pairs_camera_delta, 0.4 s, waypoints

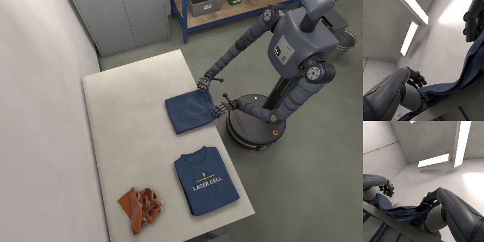R 151 -201 1505, -36 90 -25, -9 -30 -95, 34, tips 15 23 124, 21 71 125, 4 71 125, -12 71 122, -28 72 109. L 213 -51 1430, -80 60 -9, 16 35 92, 34, tips 15 -22 125, 21 -71 125, 4 -72 125, -12 -71 121, -27 -73 109. Base. Camera 2113, -4 -43 -90

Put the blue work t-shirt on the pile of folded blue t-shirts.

R: position x=-4 y=+6 z=-3 rotation rx=+1.1 ry=+0.1 rz=-0.7 grip=-2 thumb thumb_x=+0 thumb_y=+3 thumb_z=+0 index index_x=+0 index_y=+0 index_z=+0 middle middle_x=+0 middle_y=+0 middle_z=+0 ring ring_x=+0 ring_y=-2 ring_z=+0 little little_x=+0 little_y=-2 little_z=+0 | L: position x=-11 y=-5 z=+3 rotation rx=+0.9 ry=+0.3 rz=-1.5 grip=-3 thumb thumb_x=+0 thumb_y=-1 thumb_z=+0 index index_x=+0 index_y=+1 index_z=+0 middle middle_x=+0 middle_y=+1 middle_z=+0 ring ring_x=+0 ring_y=+0 ring_z=+0 little little_x=+0 little_y=-1 little_z=+0
